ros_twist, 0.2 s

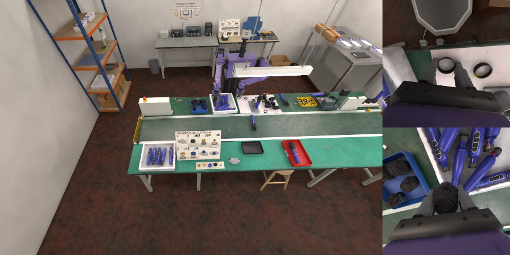R 448 -349 152, 0 0 -100, 15 99 0, 52. L 268 3 13, -1 0 -100, 30 95 0, 43. Base. Camera 1938 -713 1481, -63 3 -77, 7 100 -2

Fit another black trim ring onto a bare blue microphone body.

right_twist: {linear: {x: 0.031, y: 0.258, z: -0.003}, angular: {x: 0.00, y: 0.01, z: 0.95}}
right_gripper: {position: 0.042}
left_twist: {linear: {x: 0.000, y: 0.000, z: 0.000}, angular: {x: 0.00, y: 0.00, z: 0.00}}
left_gripper: {position: 0.036}
cmd_vel: {linear: {x: 0.000, y: 0.000}, angular: {z: 0.00}}
